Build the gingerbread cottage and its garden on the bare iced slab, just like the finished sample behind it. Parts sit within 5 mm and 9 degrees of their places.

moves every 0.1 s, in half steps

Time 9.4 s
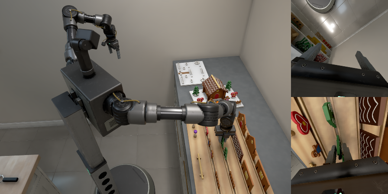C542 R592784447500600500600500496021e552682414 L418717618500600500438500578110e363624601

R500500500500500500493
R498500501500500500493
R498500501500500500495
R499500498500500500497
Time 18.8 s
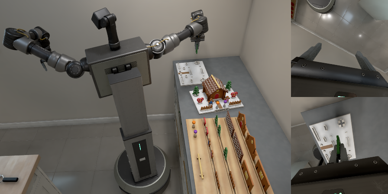C542 R590746664500600500600500500007e580665607 L302716590500600500405500470110e297624532

R516568535
R519586545500498500500e460544564
R521592546500498500500e447566573
R519594540e441574567
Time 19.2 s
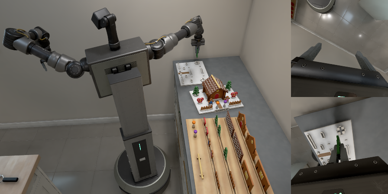C542 R593762672500600499600500501007e571673619 L302717590500600500405500470110e297624532

R513584532502498499500e444576558
R508566519
R504548509
R502524503
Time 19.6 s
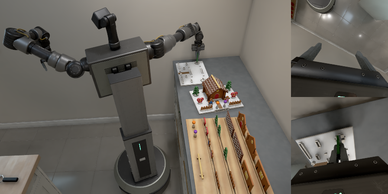C542 R595776677500600499600500502007e562685627 L302717590500600500405500470110e297624532

hold
R500500500
hold
hold
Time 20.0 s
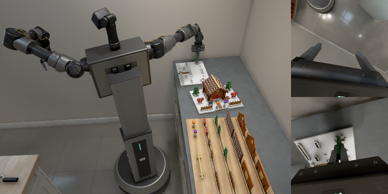C542 R595777677500600500600500502007e562686627 L302717590500600500405500470110e297624532

R503500501
R504504502
R504508502
R501512502
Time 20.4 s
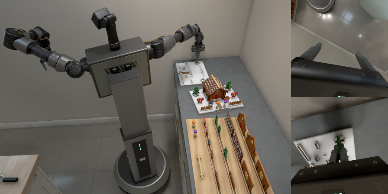C542 R595778677500600500600500502007e560688628 L302717590500600500405500470110e297624532

R502512499
R500512500
R500510500
R500510500
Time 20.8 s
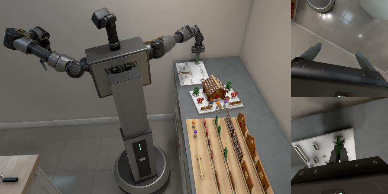C542 R596781677500600500600500502007e559690629 L302716590500600500405500470110e297624532

R500512500
R500512500
R500510500
hold
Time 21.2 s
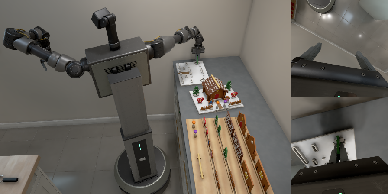C542 R596783677500600500600500502007e558692629 L302717590500600500405500470110e297624532

hold
hold
hold
R501500502
hold
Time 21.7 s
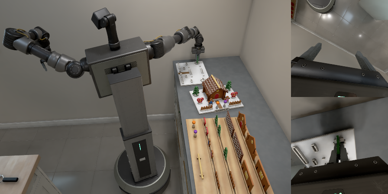C542 R596783677500600500600500502007e558692629 L302717590500600500405500470110e297624532

hold
R500502500
R500502500500500500517
hold
hold
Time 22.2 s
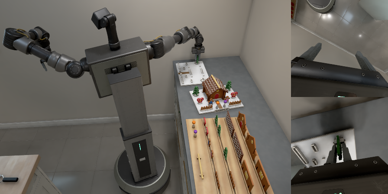C542 R596783677500600500600500502018e558692629 L302717590500600500405500470110e297624532

R500500500
R500492500
R499476498
R499454498
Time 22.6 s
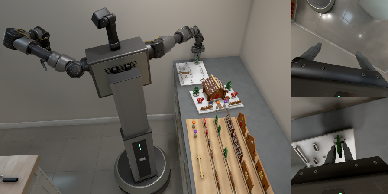C542 R596780677500600500600500502024e558690629 L302717590500600500405500470110e297624532

R499426498
R496402498
R490388495
R478386493
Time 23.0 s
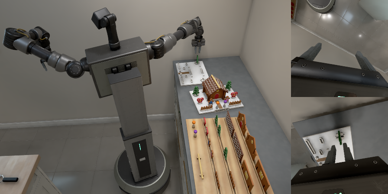C542 R594761677500600500600500502024e565677625 L302717590500600500405500470110e297624532

R463392491
R455408489498498501500
R452432488498494501500
R456458488498484501500
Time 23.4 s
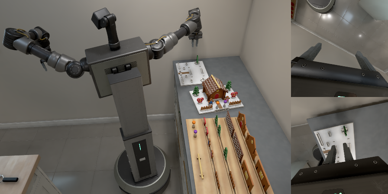C542 R586744675500600500600500505024e571666618 L302717590500600500405500470110e297624532

R455472489498466501500
R452480488500450500500
R449486488500438500500
R446490487500432500500
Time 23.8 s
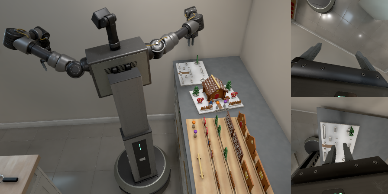C542 R576740673500600500592499539024e575663614 L302717590500600500405500470110e297624532

R445494488498430501500
R446500487498430501500e503490493
R445506488498430501500e503492493
R441510486501430502500e502496496
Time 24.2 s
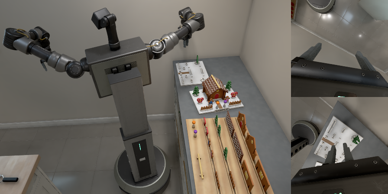C542 R565741670501600500562500578024e575661612 L302717590500600500405500470110e298624532

R437514484500432500500
R431518483500432500500
R423522481498434501500
R423524484499442503500
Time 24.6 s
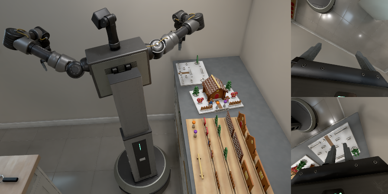C542 R551745667501600500521500598024e575661613 L302716590500600500405500470110e298624532

R436520486499460503500
R459514491500476500500
R480506494500490500500
R493502497
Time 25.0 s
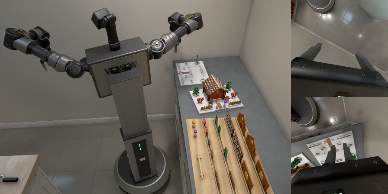C542 R544747665501600500505500600024e573661615 L302717590500600500405500470110e298624532

hold
hold
hold
B500500497
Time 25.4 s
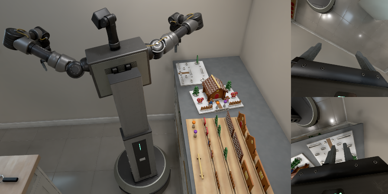C542 R544747665500600500506500600024e573661615 L302717590500600500405500470110e298624532

B500500492
B500500485
B500500477
R504500500 B500500470
